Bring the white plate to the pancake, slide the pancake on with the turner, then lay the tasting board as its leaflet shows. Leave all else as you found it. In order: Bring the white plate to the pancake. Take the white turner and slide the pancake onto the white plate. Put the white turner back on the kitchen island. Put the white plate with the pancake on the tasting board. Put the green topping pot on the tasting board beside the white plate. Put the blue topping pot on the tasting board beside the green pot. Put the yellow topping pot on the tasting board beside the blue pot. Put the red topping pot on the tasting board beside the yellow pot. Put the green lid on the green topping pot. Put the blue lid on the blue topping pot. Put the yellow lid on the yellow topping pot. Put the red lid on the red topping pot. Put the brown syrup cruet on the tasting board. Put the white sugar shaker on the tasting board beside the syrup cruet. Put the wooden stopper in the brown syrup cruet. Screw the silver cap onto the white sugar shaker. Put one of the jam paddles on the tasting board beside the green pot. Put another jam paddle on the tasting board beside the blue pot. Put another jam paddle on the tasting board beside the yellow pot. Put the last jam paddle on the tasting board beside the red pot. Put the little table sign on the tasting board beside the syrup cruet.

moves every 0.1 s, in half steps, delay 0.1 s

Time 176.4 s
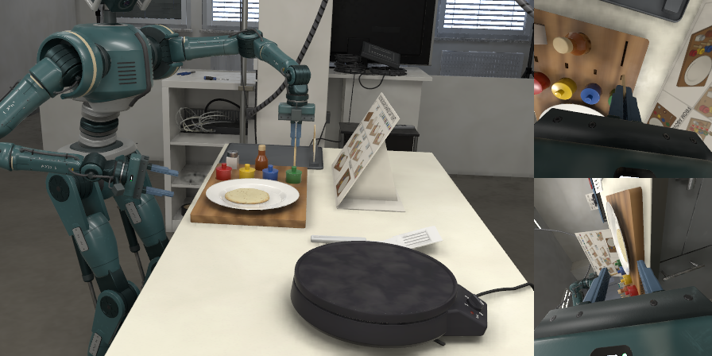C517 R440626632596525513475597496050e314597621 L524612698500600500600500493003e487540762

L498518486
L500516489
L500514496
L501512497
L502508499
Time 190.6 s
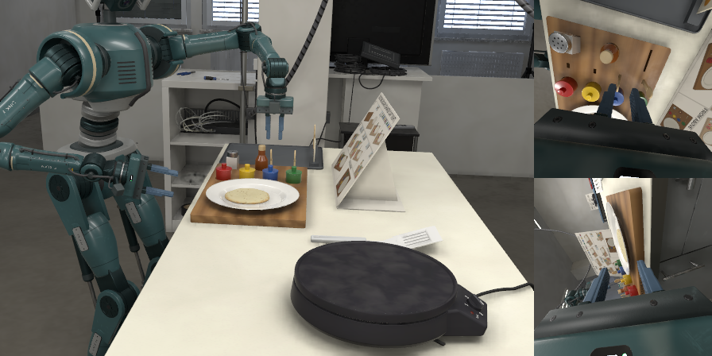C517 R440626632596525513475597496050e314596620 L509607703500600500600500493026e485536774

L545500596e482502566
L545500596e480500561
L545500596
L546502598
L545500596
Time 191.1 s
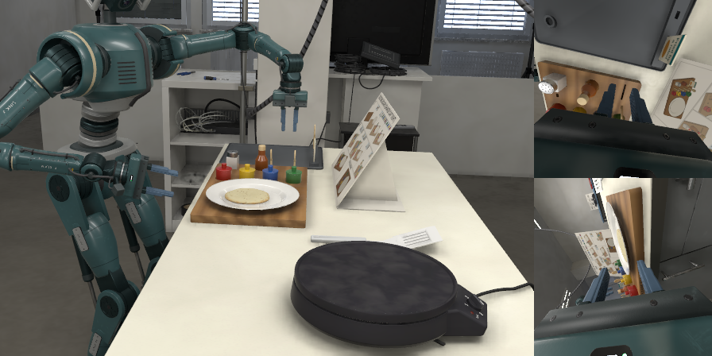C517 R440626632596525513475597496050e314597620 L520607728500600500600500493026e480537792

L547500595
L544500594
L545500596
L545500596e489504520
L545502596e494500511
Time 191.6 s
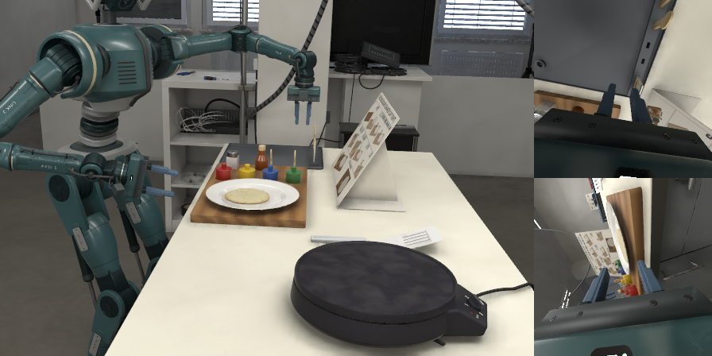C517 R440626632596525513475597496050e314597620 L534607757500600500600500492026e475540803

L545500592
L541500587
L532504571
L520514542
L509518516
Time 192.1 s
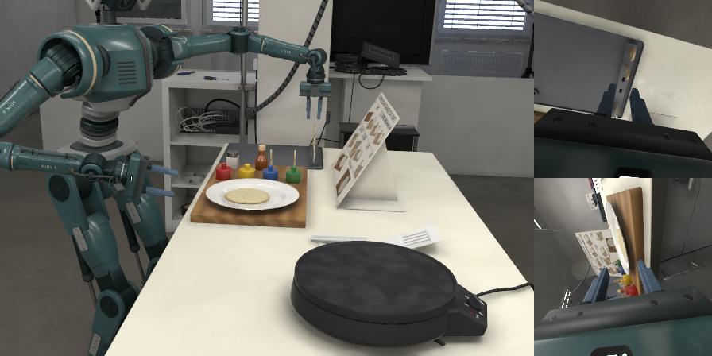C517 R440626632596525513475597496050e314597620 L546608781500600500600500493026e474542804

L504510505
hold
hold
L499500498
hold
